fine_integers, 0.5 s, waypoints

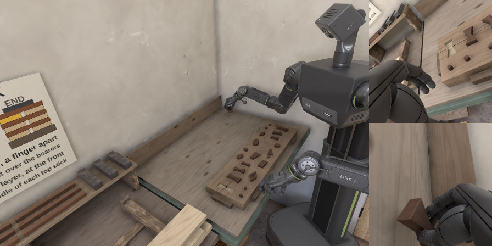R 205 -727 78, -11 -42 -90, 97 -25 0, 12, tips 13 27 105, 20 51 106, 6 52 105, -8 34 50, -18 33 45. L 459 174 155, 4 -3 -100, -82 57 -5, 50, tips 13 -8 104, 20 -70 105, 6 -71 106, -8 -34 55, -18 -33 50. Base. Camera 884 708 837, -18 -86 -47, -96 27 -11
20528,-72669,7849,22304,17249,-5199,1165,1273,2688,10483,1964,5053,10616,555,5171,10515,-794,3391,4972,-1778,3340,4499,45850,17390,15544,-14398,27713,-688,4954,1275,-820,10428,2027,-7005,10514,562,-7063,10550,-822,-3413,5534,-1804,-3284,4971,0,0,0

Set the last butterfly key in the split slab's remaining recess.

29107,-64378,11511,21638,18164,-5696,0,1476,4410,9912,1815,4102,10286,510,4614,10277,-796,3443,4816,-1780,3434,4370,45853,17453,15522,-14355,27738,-700,4961,1207,-881,10454,2027,-6974,10510,559,-7010,10547,-825,-3426,5538,-1831,-3382,4877,-2,-14,5
